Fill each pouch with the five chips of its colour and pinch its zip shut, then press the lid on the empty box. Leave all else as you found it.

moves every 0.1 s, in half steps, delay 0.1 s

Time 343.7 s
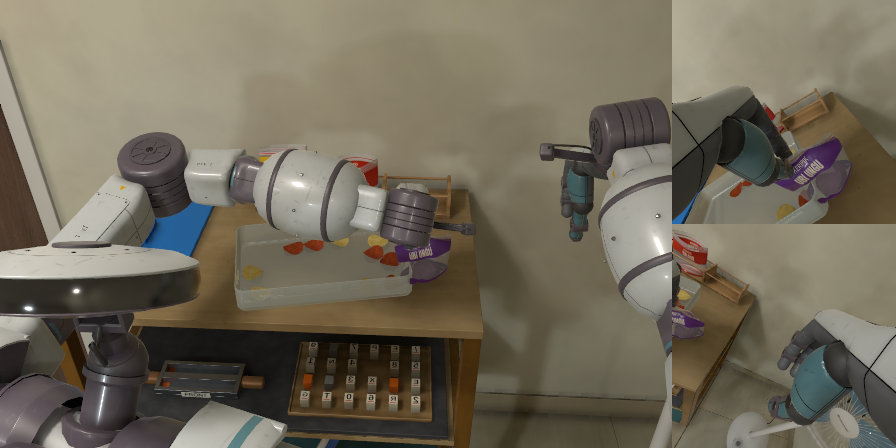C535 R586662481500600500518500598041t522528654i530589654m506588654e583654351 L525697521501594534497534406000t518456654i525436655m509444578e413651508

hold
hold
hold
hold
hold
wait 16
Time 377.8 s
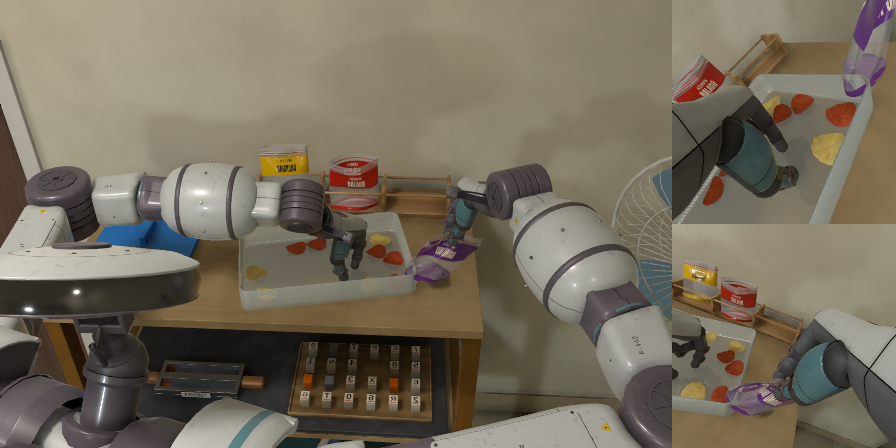C535 R544697522472595516510487599000t519548655i530567656m506565655e583663376 L494729536501600501446502416012t523464653i523419654m509446593e363672519

hold
Lt496503500
R504496501
Lt497503501
Li500499500
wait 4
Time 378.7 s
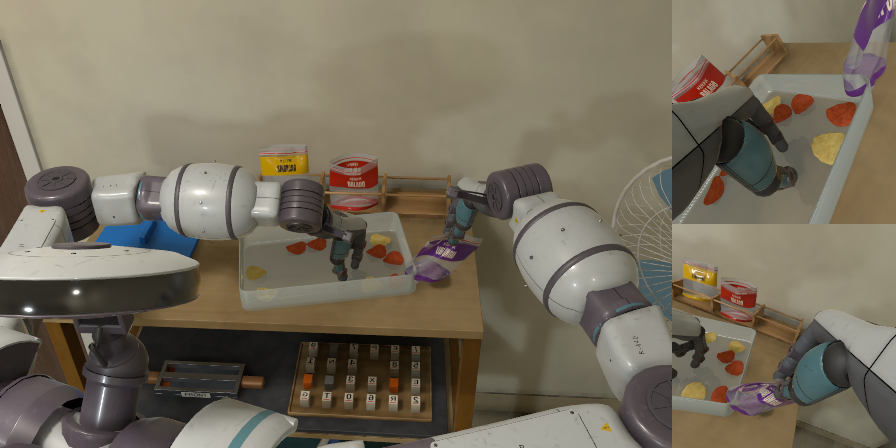C535 R544697522472595516510487599000t519548655i530567656m506565655e583663376 L494728536501600501446502416012t521465653i523418655m509446593e363672519

hold
hold
Lt499504500
hold
hold
hold
Li499500500
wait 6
Lt499503501i500500499
hold
hold
Li500499501
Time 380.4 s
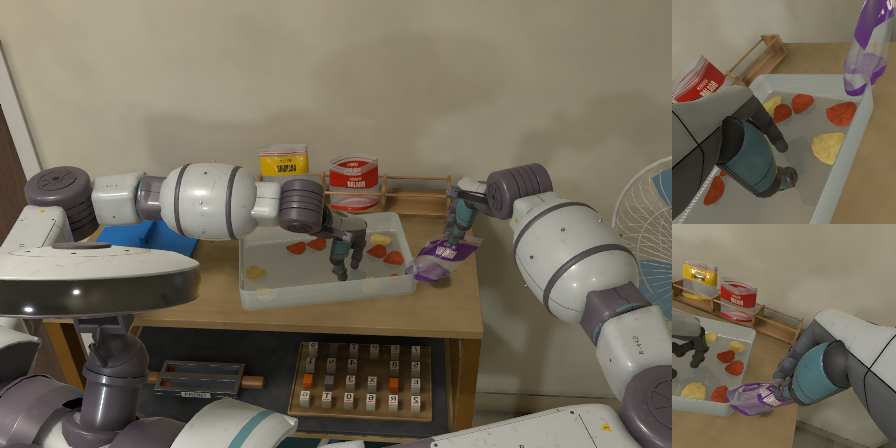C535 R544697522472595516510487599000t519548655i530567656m506565655e583663376 L494728536501600501446502416012t521465653i523419654m509446593e363672519

hold
hold
hold
hold
hold
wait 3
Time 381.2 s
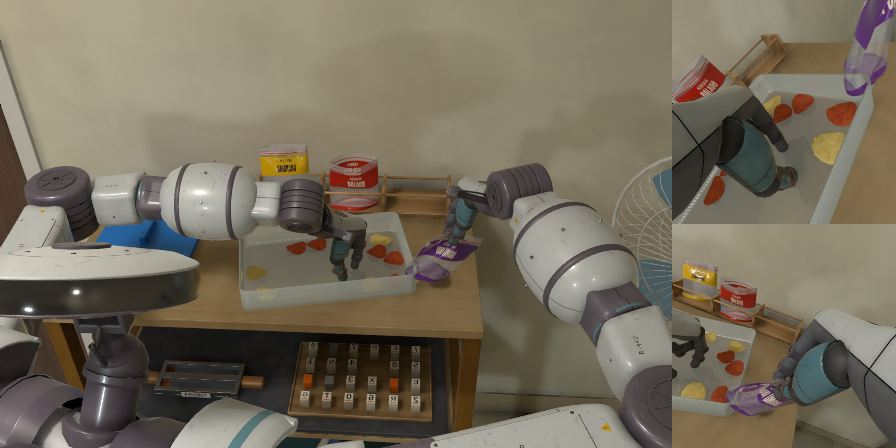C535 R545697522472595516510487599000t519548655i530567656m506565655e583663376 L494728536501600501446502416013t522465653i523418655m509446593e363672519

hold
Lt498504501
hold
R498502501t504523492i499484494m501493496 Li499501500
R492508500499502498500t505531488i499478491m501490495 Li499501499
R484506500498502491500t505532488
R473494502500500484500t505532487
R466486504498498481500 Li500499500
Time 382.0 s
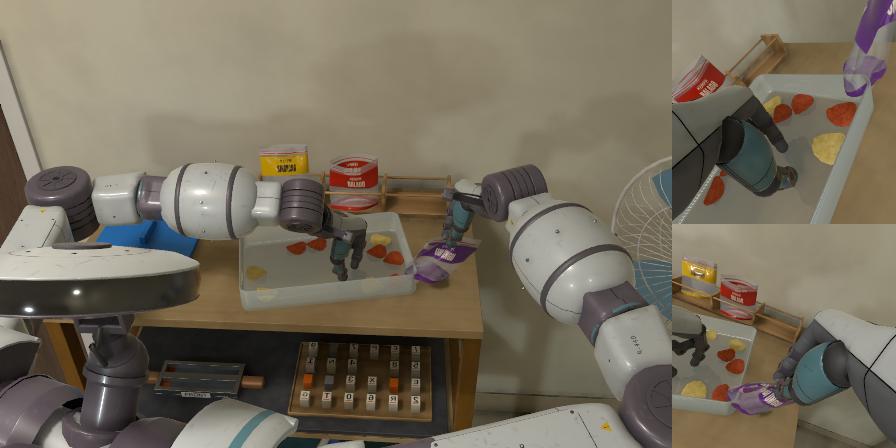C535 R542698522476596515510487599000t519549654i530567656m506565655e582662377 L494728536501600501446502416012t521465653i523420654m509446593e363671519

R464486504498500481500 L498514500
R464488504498500481500e493476521
R462492503498500481500e492472523 L498516500t499505500
R464492504498500481500 L500518502
R464492504498500481500 L498520501
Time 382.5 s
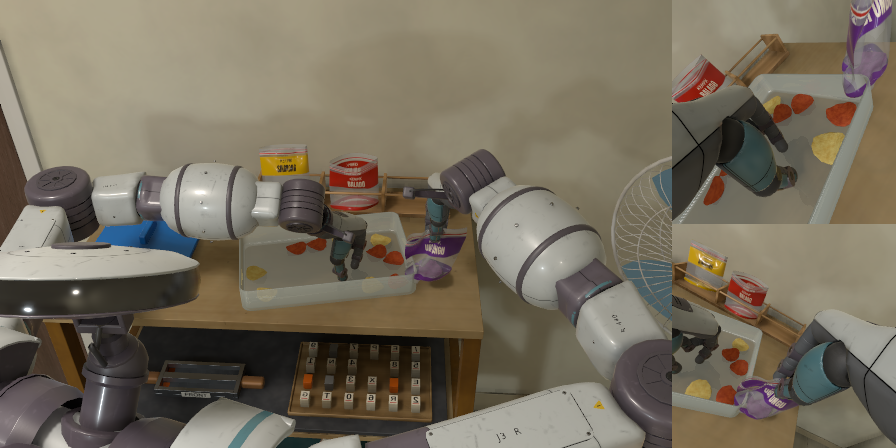C535 R534694522491599515508486599000t519549654i530567656m506565655e581657382 L494728536501600501446502416012t521465653i523419654m509446593e363671519

R474494504499500487500
hold
L500520500i500500501
R501502502
Lt499504502
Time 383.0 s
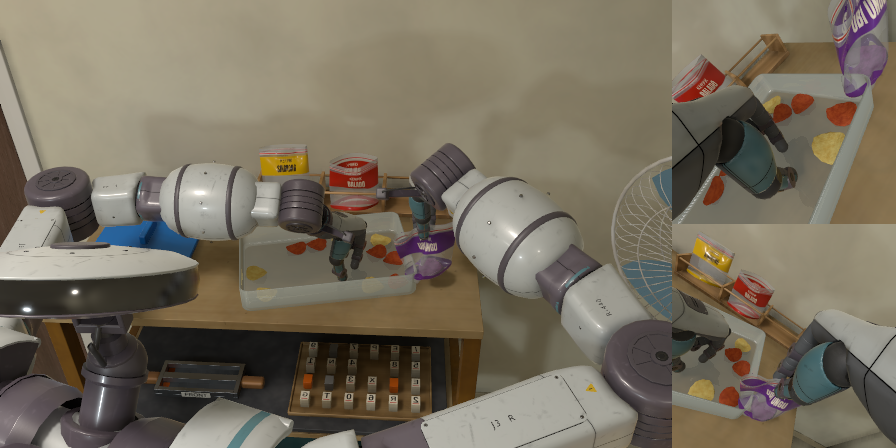C535 R529693522501599514507486599000t519549654i530567656m506565655e580655386 L494729536501600501446502416013t521465652i523419654m509446593e363672519

L498520500
Li499498500
R501504504 Lt499504501
hold
hold
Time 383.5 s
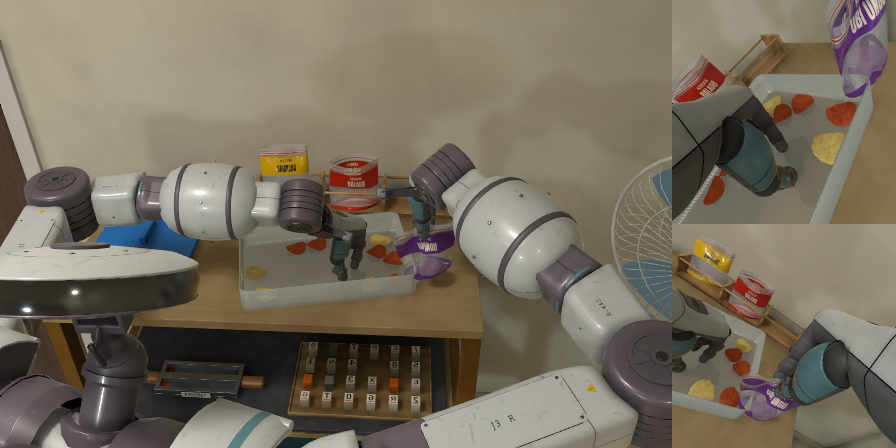C535 R529693522501599514507486599000t519549654i530567656m506565655e580655386 L494728536501600501446502416012t521465653i523419655m509446593e363672519

hold
Lt500505501
hold
hold
R501498502
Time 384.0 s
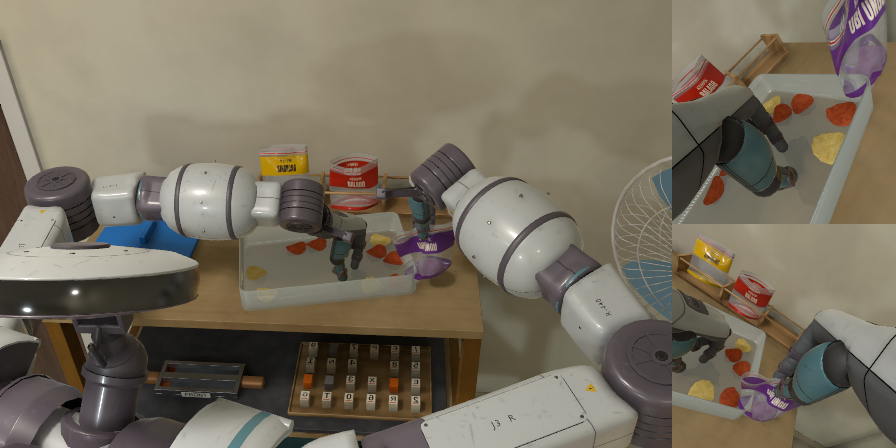C535 R529693522501599514507486599000t519549654i530567656m506565655e580655386 L494728536501600501446501416012t521465653i523419655m509446593e363672519

R501494502
R503492503 Lt500506501
R503492503
R503492503
R501492502
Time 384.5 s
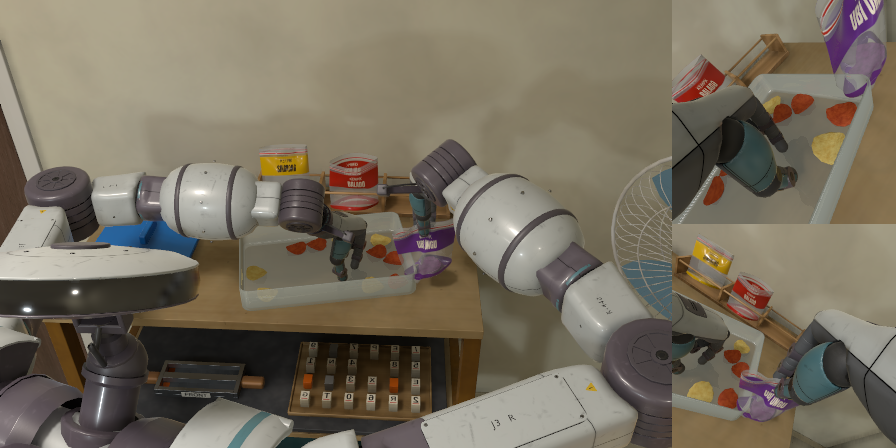C535 R529691522501599514507486599000t519549654i530567656m506565655e580654386 L494728536501600501446501416012t521465653i523419655m509446593e363672519

R501494502
hold
hold
hold
hold
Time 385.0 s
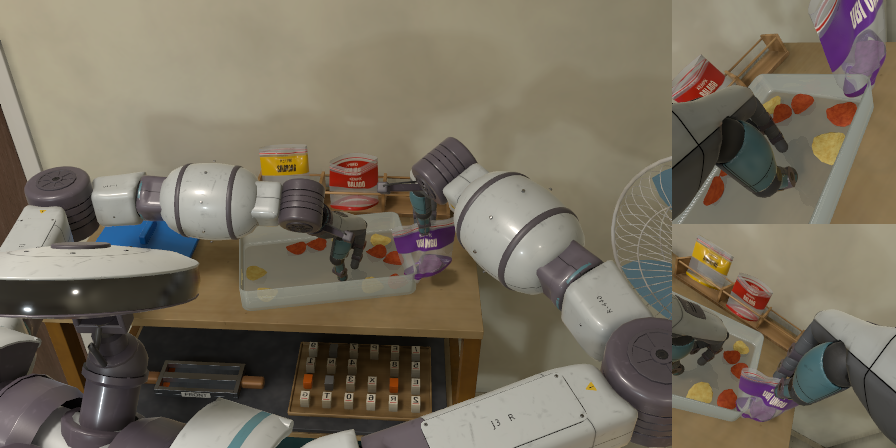C535 R530690522501599514507486599000t519549654i530567656m506565655e580654386 L494728536501600501446501416013t521465653i523419655m509446593e363672519

hold
hold
hold
hold
hold
hold
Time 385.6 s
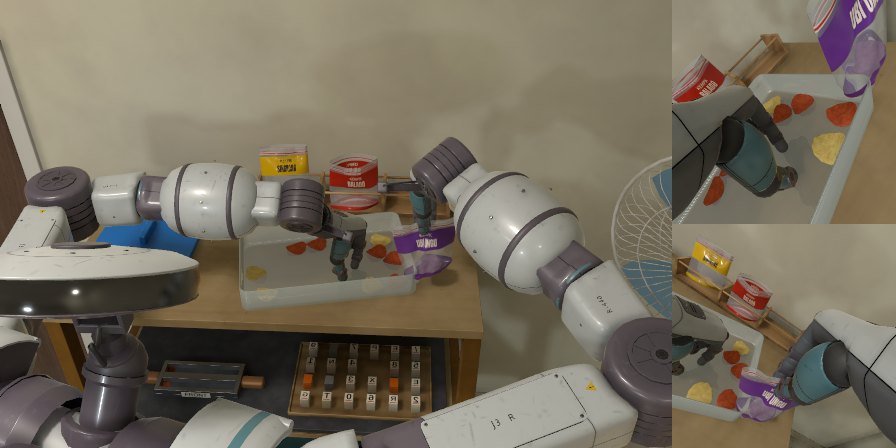C535 R530690522501599514507486599000t520549654i530567656m506565655e580654386 L494728536501600501446501416013t521465653i523419655m509446593e363672519

hold
Li499498500
hold
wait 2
Li500499500
hold
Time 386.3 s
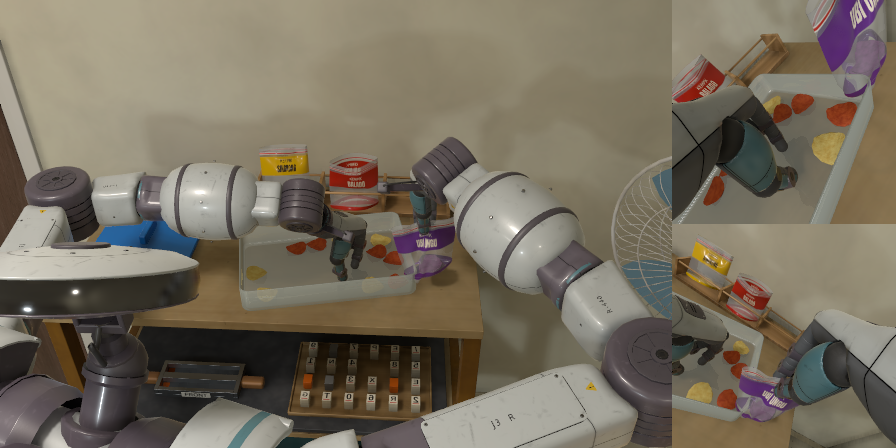C535 R530690522501599514507486599000t520549654i530567656m506565655e580654386 L494728536501600501446501416013t521465653i523418655m509446593e363672519

Li499500500
hold
hold
Li500501500
Lt500505501
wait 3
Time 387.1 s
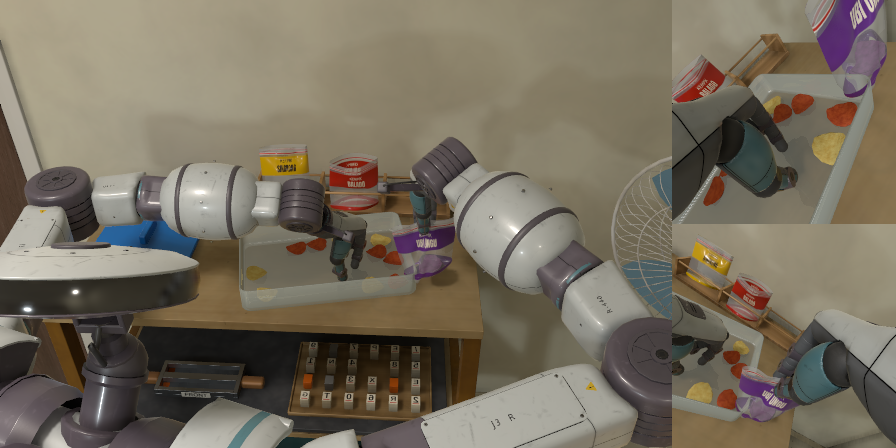C535 R530690522501599514507486599000t520549654i530568656m506565655e580654386 L494728536501600501446501416013t521465653i523418655m509446593e363672519

hold
hold
Li500501500
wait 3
Li500501500
Lt500504501
hold
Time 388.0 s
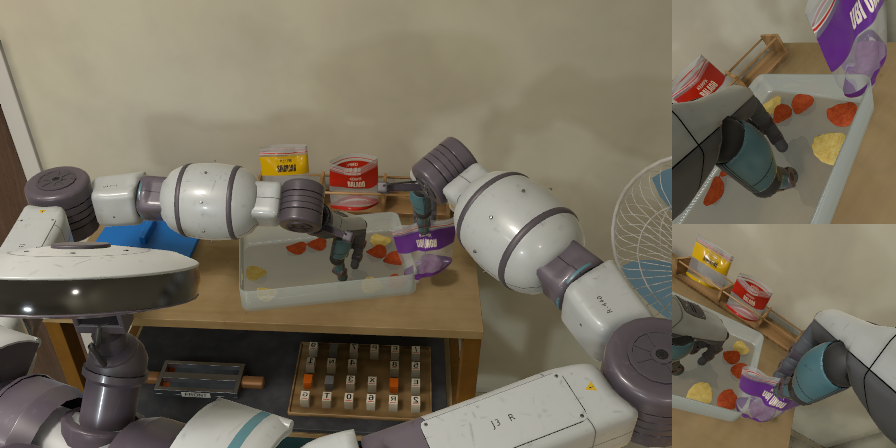C535 R530690522501599514507486599000t520550654i530568656m506565655e580654386 L494728536501600501446502416013t521466653i523418655m509446593e363672519

hold
Li500502500
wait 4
Lt500503500i500501499
hold
hold
Lt500503501
hold
hold
hold
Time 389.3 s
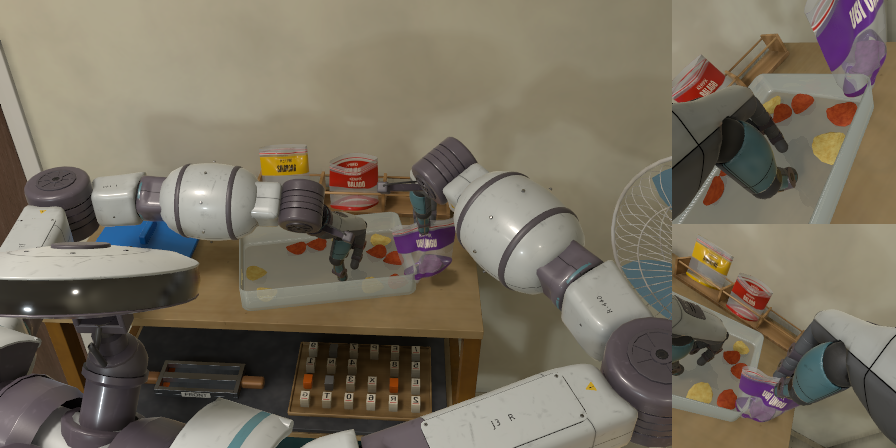C535 R530690522501599514507486599000t520550654i530568656m506565655e580654386 L494729536501600501446502416012t521465653i523419654m509446593e363672519

Lt500503501
hold
Li500499500
hold
Li500499501
hold
Lt500503502
hold
Lt500502501
Li499499500
hold
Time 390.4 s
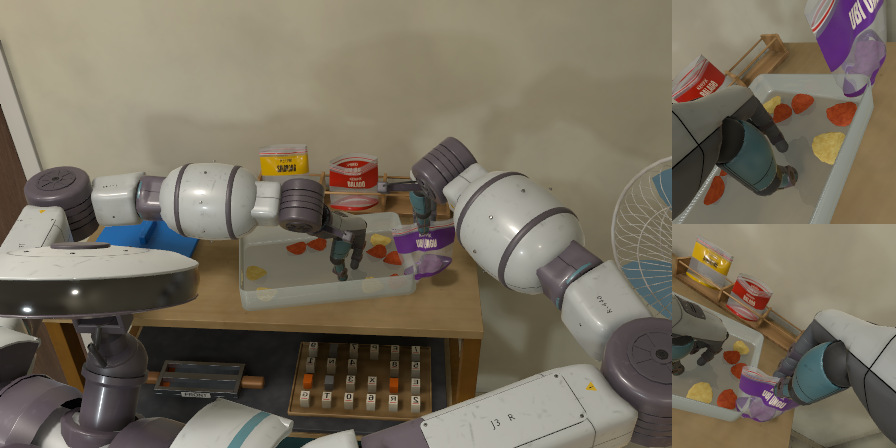C535 R530690522501599514507486599000t521550654i530568656m506565655e580654386 L494728536501600501446501416012t521464654i523419655m509446593e363672519

Lt499503501
Lt500504501
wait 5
Lt500505500
hold
hold
Li499498500
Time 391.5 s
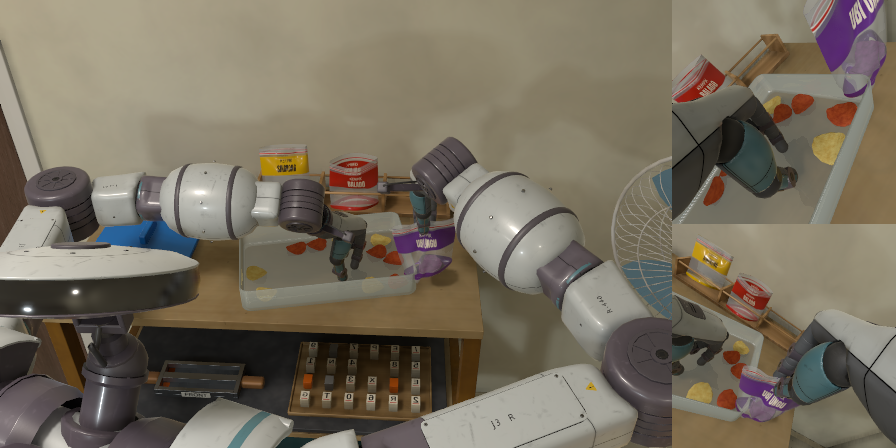C535 R530690523501599514507486599000t521550654i530568656m506565655e580654386 L494729536501600501446502416013t521466653i523419655m509446593e363672519

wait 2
R502496500
R502490500
hold
R501494502
Lt500503502
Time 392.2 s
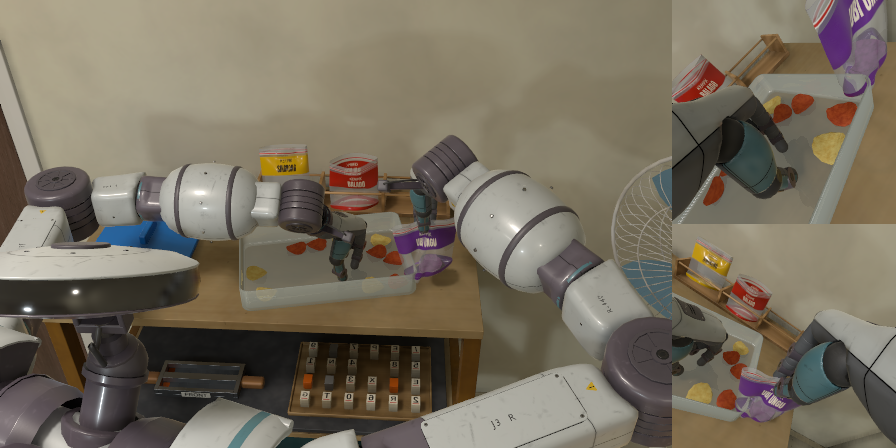C535 R530689522500599514507486599000t521550654i530568656m506565655e580654386 L494729536501600501446502416013t521466653i523419655m509446593e363672519

Li499497500
hold
Li499500500
Li500502500
hold
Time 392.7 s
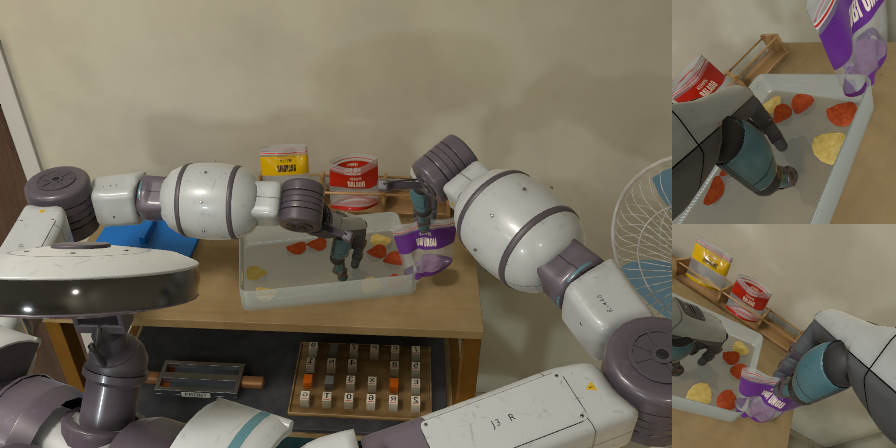C535 R530689522501599514507486599000t521550654i530568656m506565655e580654386 L494728536501600501446501416013t521465654i523417655m509446593e363672519

hold
R502492500
R504488501 Lt500504500
hold
R501492502 Lt499505500
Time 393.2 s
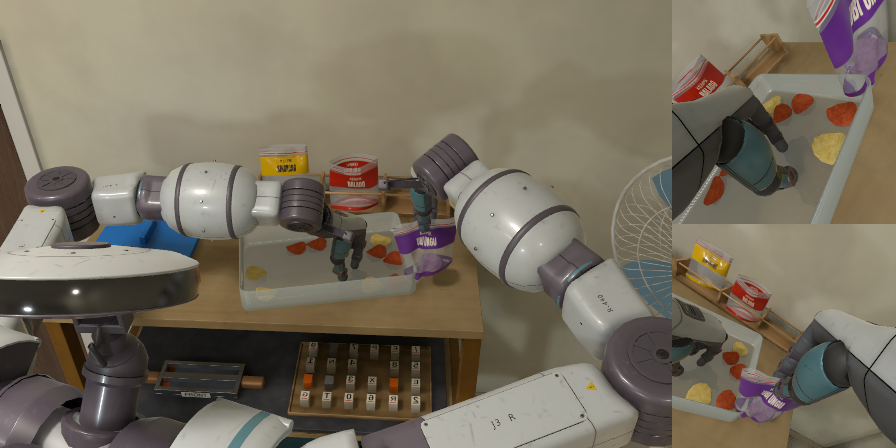C535 R530689522501599514507486599000t521550654i530568656m506565655e580653386 L494728536501600501446501416012t522465654i523418655m509446593e363672519

hold
hold
hold
Lt499503501
hold
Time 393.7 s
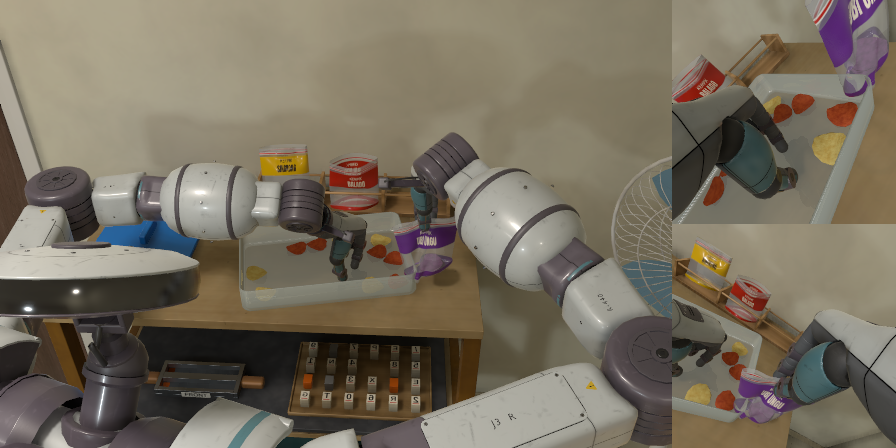C535 R530689523500599514507486599000t521550654i530568656m506565655e580653386 L494729536501600501446502416013t521466653i523419655m509446593e363672519

hold
R502488500 Li500499500
R502484500 Lt499503501
hold
Lt499502501
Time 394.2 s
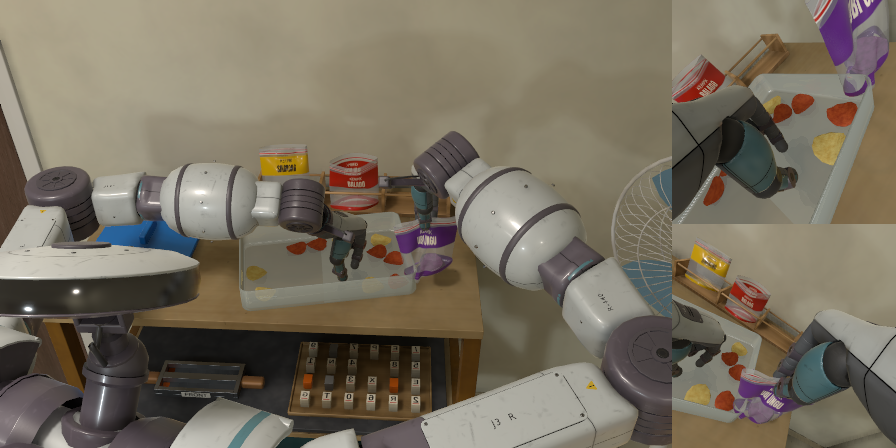C535 R530688523501599514507486599000t521550654i530568656m506565655e580653386 L494728536501600501446501416013t521466653i523419655m509446593e363672519

Li500499501
hold
hold
hold
hold
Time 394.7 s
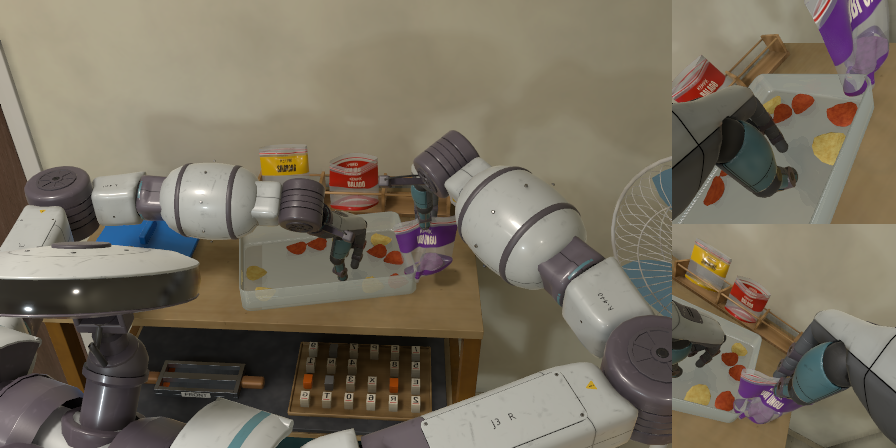C535 R530688523500599514507486599000t521550654i530568656m506565655e580653386 L494728536501600501446502416013t522465653i523419655m509446593e363672519

hold
hold
hold
hold
hold
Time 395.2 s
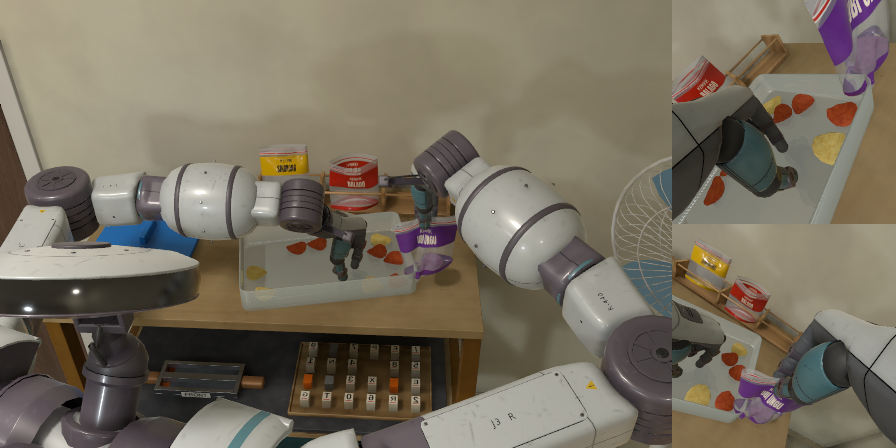C535 R530688523500599514507486599000t521550654i530568656m506565655e580653386 L494728536501600501446502416013t522465653i523419655m509446593e363672519

hold
Li500498500
hold
hold
hold
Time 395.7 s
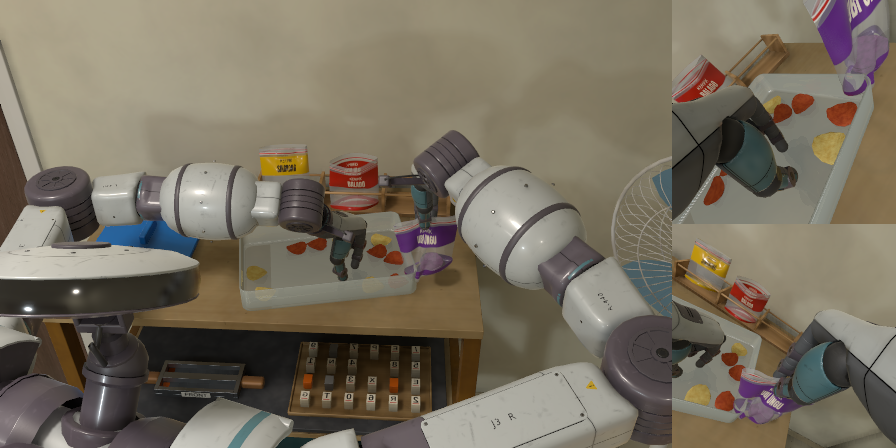C535 R530688523501599514507486599000t521550654i530568656m506564655e580653386 L494728536501600501446502416013t522465653i523418655m509446593e363672519

Li499499500
hold
hold
hold
hold
